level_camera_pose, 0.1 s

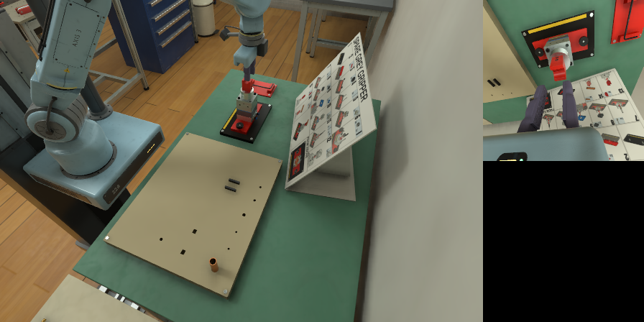R 22 430 704, 1 100 0, 39 -1 92, 27. Base. Camera 602, -1 77 64, 100 2 0
R505608426501600500539499592027 B500500500

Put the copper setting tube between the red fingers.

R504606414501600500542500591027
